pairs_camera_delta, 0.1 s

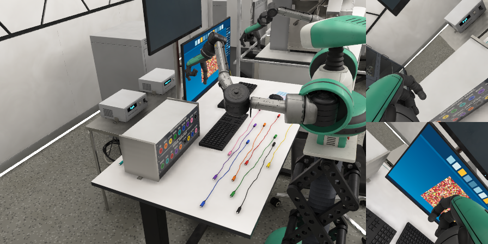R 368 -411 1847, 11 82 56, -90 -16 41, 45, tips 15 4 125, 15 84 119, 6 44 75, -10 40 66, -21 39 59. L 62 -192 1571, 1 92 40, 88 18 -44, 45, tips 15 -4 125, 16 -84 119, 6 -44 74, -10 -40 67, -21 -39 60. Base. Camera 1031, -6 -88 -48

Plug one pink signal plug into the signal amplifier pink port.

R: position x=+14 y=+35 z=+40 rotation rx=+3.9 ry=+1.3 rz=-1.8 grip=-7 thumb thumb_x=+0 thumb_y=+4 thumb_z=-7 index index_x=+1 index_y=-10 index_z=-11 middle middle_x=+0 middle_y=+0 middle_z=+0 ring ring_x=+0 ring_y=+0 ring_z=-1 little little_x=+0 little_y=+0 little_z=+0 | L: position x=+21 y=+38 z=+25 rotation rx=-3.3 ry=+0.9 rz=+2.9 grip=-7 thumb thumb_x=+0 thumb_y=-4 thumb_z=-7 index index_x=+1 index_y=+10 index_z=-11 middle middle_x=+0 middle_y=+0 middle_z=+0 ring ring_x=+0 ring_y=+0 ring_z=+1 little little_x=+0 little_y=+0 little_z=+0
